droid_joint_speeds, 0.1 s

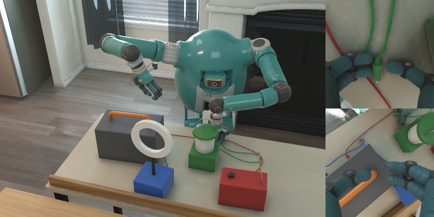R joints 131 99 -93 98 131 -95 -9, 422 -328 1123, -5 34 -94, 78 60 18, 24, tips 0 -21 130, 12 20 131, -12 20 130. L joints 96 27 -78 96 81 -86 -139, 409 -41 819, -2 2 -100, 67 -75 -3, 19, tips 0 18 129, 12 -18 130, -12 -18 131. Torso joints 437. Base. Camera 1848 -340 2019, -83 3 -56, 6 100 -3

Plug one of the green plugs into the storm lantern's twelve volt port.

[0.00, 0.00, 0.00, 0.00, 0.00, 0.00, 0.00, 0.81, 0.000, 0.000, 0.000, 0.000, 0.000, 0.000, 0.000, 0.000, 0.000, 0.00, 0.00, 0.00, 0.00, 0.00, 0.00, 0.00, 0.91, 0.000, -0.020, -0.010, 0.000, 0.010, 0.000, 0.000, 0.010, 0.000, 0.000, 0.000, 0.000, 0.00]
